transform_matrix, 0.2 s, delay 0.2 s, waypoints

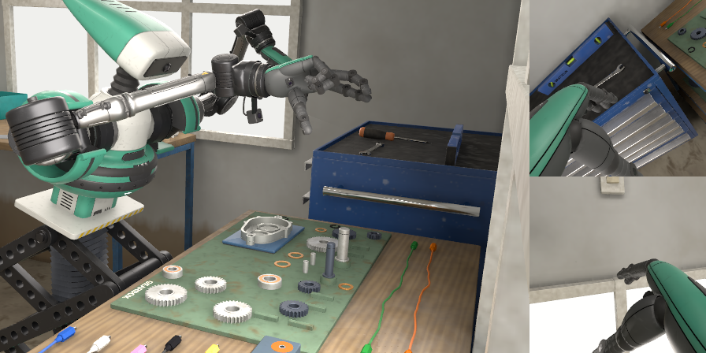R 691 -215 309, 77 -48 -42, 64 58 50, 96, tips 15 -12 123, 23 106 124, 6 106 125, -10 40 66, -21 39 60. L 380 330 266, 0 0 -100, -100 0 0, 96, tips 15 12 123, 21 -106 124, 4 -106 125, -13 -107 122, -28 -104 102. Base. Camera 962 -1169 422, -37 90 -23, 92 39 5
right matrix: -0.006 0.641 0.767 0.691 0.655 0.582 -0.481 -0.215 -0.756 0.500 -0.423 0.309; gripper: 0.096; thumb: 0.015 -0.012 0.123; index: 0.023 0.106 0.124; middle: 0.006 0.106 0.125; ring: -0.010 0.040 0.066; little: -0.021 0.039 0.060
left matrix: 0.000 -1.000 0.000 0.380 -1.000 0.000 0.000 0.330 0.000 0.000 -1.000 0.266; gripper: 0.096; thumb: 0.015 0.012 0.123; index: 0.021 -0.106 0.124; middle: 0.004 -0.106 0.125; ring: -0.013 -0.107 0.122; little: -0.028 -0.104 0.102
base: 0.000 0.000 0.000

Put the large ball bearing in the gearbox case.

right matrix: 0.061 0.932 0.357 0.666 0.948 0.059 -0.314 -0.270 -0.313 0.357 -0.880 0.247; little: -0.021 0.039 0.059
left matrix: 0.000 -1.000 0.000 0.379 -1.000 0.000 0.000 0.330 0.000 0.000 -1.000 0.266
